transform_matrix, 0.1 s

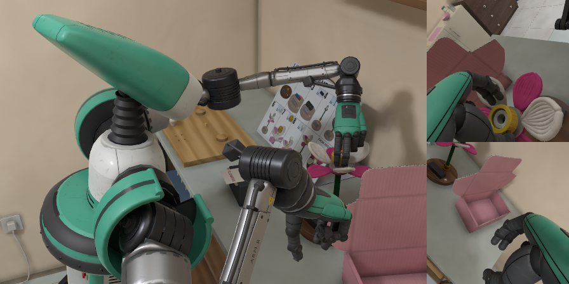R 279 -320 1135, -1 0 -100, 96 30 -1, 37, tips 15 21 124, 24 73 126, 6 73 126, -10 40 66, -21 39 60. L 581 66 1027, 0 0 -100, 47 88 0, 51, tips 15 -12 124, 24 -78 125, 6 -78 125, -10 -41 59, -22 -39 54. Base. Camera -39 -837 1649, 26 84 -47, 95 -32 -4
right matrix: -0.296 0.955 -0.006 0.279 0.955 0.296 -0.004 -0.320 -0.002 -0.007 -1.000 1.135; gripper: 0.037; thumb: 0.015 0.021 0.124; index: 0.024 0.073 0.126; middle: 0.006 0.073 0.126; ring: -0.010 0.040 0.066; little: -0.021 0.039 0.060
left matrix: -0.883 0.470 0.004 0.581 0.470 0.883 -0.003 0.066 -0.005 0.000 -1.000 1.027; gripper: 0.051; thumb: 0.015 -0.012 0.124; index: 0.024 -0.078 0.125; middle: 0.006 -0.078 0.125; ring: -0.010 -0.041 0.059; little: -0.022 -0.039 0.054
base: 0.000 0.000 0.000

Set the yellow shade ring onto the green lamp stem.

right matrix: -0.296 0.955 -0.006 0.279 0.955 0.296 -0.004 -0.319 -0.002 -0.007 -1.000 1.135; thumb: 0.015 0.020 0.125; index: 0.024 0.072 0.126
left matrix: -0.883 0.469 0.003 0.581 0.469 0.883 -0.002 0.066 -0.004 0.000 -1.000 1.027; gripper: 0.050; thumb: 0.015 -0.014 0.124; ring: -0.010 -0.041 0.063; little: -0.021 -0.040 0.057
